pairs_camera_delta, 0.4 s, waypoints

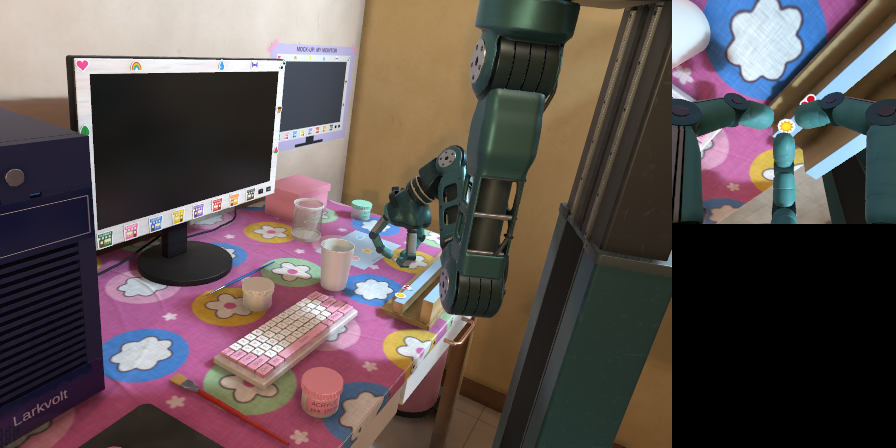R 131 78 1092, -15 90 42, 93 27 -24, 20, tips 0 -18 136, 16 9 137, -16 9 136. Base. Camera 548, 11 -93 -36

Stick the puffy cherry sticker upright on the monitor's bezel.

position x=+24 y=+51 z=+11 rotation rx=-4.7 ry=+10.8 rz=+2.1 grip=+1 thumb thumb_x=+0 thumb_y=+0 thumb_z=+0 index index_x=+0 index_y=+0 index_z=+0 middle middle_x=+0 middle_y=+0 middle_z=+0 | base forward=+0 left=+0 turn_left=+0.0
